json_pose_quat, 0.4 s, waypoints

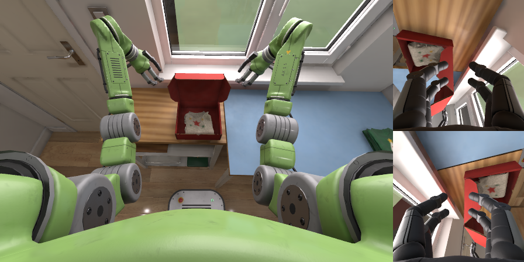R 648 -218 295, 28 36 -89, -94 29 -18, 40, tips 18 -28 147, 18 28 146, -18 28 147, -18 -28 147. L 653 188 297, 26 -37 -89, 95 25 18, 39, tips 19 27 147, 18 -28 147, -18 -28 147, -18 28 147. Base. Head 0 62. Camera 99 0 779, 47 0 -88, 0 -100 0
{"right": {"position": [0.648, -0.218, 0.295], "rotation": [0.226, -0.593, 0.771, 0.059], "gripper": 0.040, "thumb": [0.018, -0.028, 0.147], "index": [0.018, 0.028, 0.146], "middle": [-0.018, 0.028, 0.147], "ring": [-0.018, -0.028, 0.147]}, "left": {"position": [0.653, 0.188, 0.297], "rotation": [0.225, 0.607, 0.759, -0.064], "gripper": 0.039, "thumb": [0.019, 0.027, 0.147], "index": [0.018, -0.028, 0.147], "middle": [-0.018, -0.028, 0.147], "ring": [-0.018, 0.028, 0.147]}, "base": [0.000, 0.000, 0.000], "head": [0.000, 1.082]}

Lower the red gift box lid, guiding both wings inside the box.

{"right": {"position": [0.602, -0.204, 0.300], "rotation": [0.261, -0.386, 0.883, 0.058], "gripper": 0.039, "index": [0.018, 0.027, 0.146], "ring": [-0.018, -0.027, 0.146]}, "left": {"position": [0.608, 0.177, 0.303], "rotation": [0.259, 0.404, 0.875, -0.062]}}
